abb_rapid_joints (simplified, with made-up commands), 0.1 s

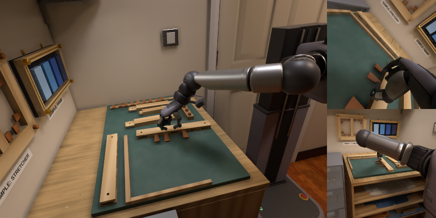R joints 106 40 -92 103 114 -60 -60, 61 -657 58, 6 0 -100, -7 -100 0, 12, tips 14 22 90, 14 57 91, 5 36 62, -8 34 55. Torso joints 717. Base. Camera 620 -771 449, -87 15 -46, 21 98 -8
MoveAbsJ [106.1,40.2,-92.2,103.4,113.9,-59.9,-59.8], v10, fine, tool0;
g_MoveTo 12.2;
Set_thumb [14.2,21.7,90.2];
Set_index [14.4,56.7,91.5];
Set_middle [5.4,36.4,62.1];
Set_ring [-8.4,34.0,55.2];
Set_torso [716.8];
Set_base [0.0,0.0,0.0];

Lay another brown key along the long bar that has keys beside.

MoveAbsJ [103.5,41.6,-89.0,98.6,113.0,-55.0,-58.0], v200, fine, tool0;
g_MoveTo 12.6;
Set_thumb [14.3,21.7,91.4];
Set_index [14.4,57.7,91.5];
Set_middle [5.4,36.5,62.9];
Set_ring [-8.4,34.6,54.9];
Set_base [0.2,-0.2,0.0];
